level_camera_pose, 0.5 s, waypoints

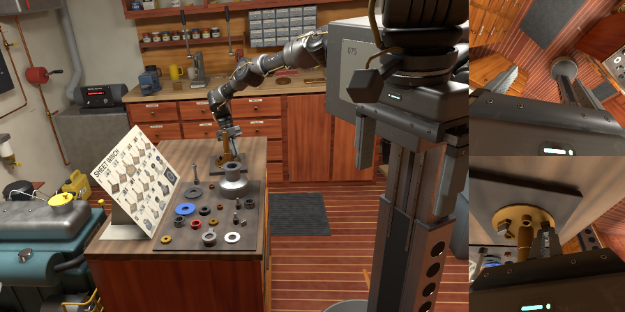R -58 718 1477, 22 87 -44, 89 0 45, 10. L 178 228 364, 0 100 0, -39 0 92, 110. Base. Camera 771, -4 44 89, 100 9 0
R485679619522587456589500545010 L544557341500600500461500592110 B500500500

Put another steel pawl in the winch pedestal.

R486680619522587455589500545025
